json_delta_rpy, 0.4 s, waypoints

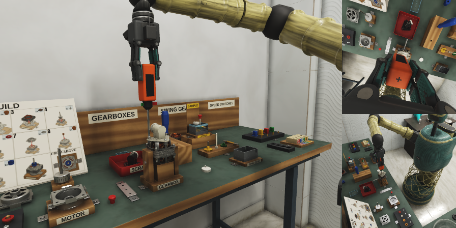R 686 -35 341, -1 0 -100, -19 -98 0, 42. Base. Camera 156 366 315, 72 -68 -14, -69 -72 -3

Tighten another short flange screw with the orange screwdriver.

{"arm": {"position": {"x": 0.9, "y": -0.5, "z": -9.1}, "rotation": {"roll": -0.3, "pitch": 0.0, "yaw": 0.0}, "grip": 0.28}}
